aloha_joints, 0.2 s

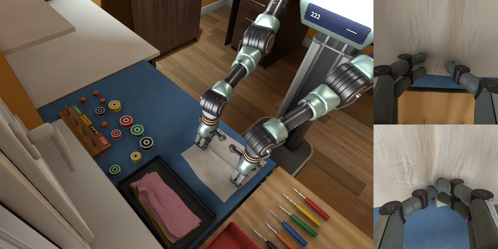R joints 49 -13 31 -9 -81 12, 626 -99 16, 0 0 -100, 100 -1 0, 0, tips 0 -7 143, 12 9 145, -12 10 145. L joints 54 -13 22 -8 -76 13, 634 94 17, 0 0 -100, -100 0 0, 27, tips 0 23 146, 12 -21 146, -12 -21 146. Torso joints 705. Base. Camera 1108 242 837, -46 -44 -77, -73 68 5
[0.942, -0.231, 0.379, -0.135, -1.333, 0.219, 0.21, 0.000, 0.023, 0.146, 0.012, -0.021, 0.146, -0.012, -0.021, 0.146, 0.850, -0.231, 0.547, -0.155, -1.413, 0.205, 0.00, 0.000, -0.007, 0.143, 0.012, 0.009, 0.145, -0.012, 0.010, 0.145, 0.705, 0.000, 0.000, 0.000]

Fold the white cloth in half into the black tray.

[0.915, -0.233, 0.435, -0.141, -1.362, 0.215, 0.48, 0.000, 0.036, 0.146, 0.012, -0.042, 0.146, -0.012, -0.043, 0.147, 0.850, -0.231, 0.546, -0.154, -1.413, 0.205, 0.00, 0.000, 0.016, 0.129, 0.012, -0.010, 0.136, -0.012, -0.010, 0.136, 0.705, 0.000, 0.000, 0.000]
